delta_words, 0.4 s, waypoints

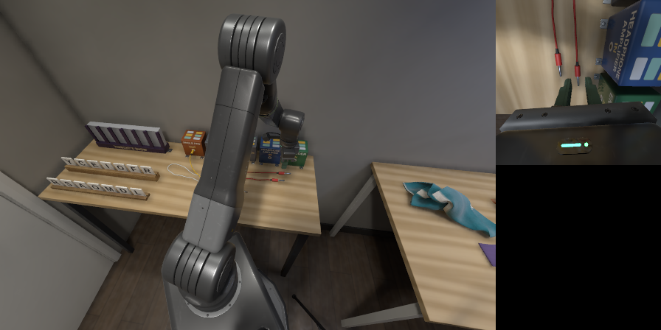R 154 644 579, 0 100 3, 2 -3 100, 24. Camera 721, 0 75 66, 100 0 0

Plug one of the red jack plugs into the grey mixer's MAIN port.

R right 9 down 1 near 3 cw 3
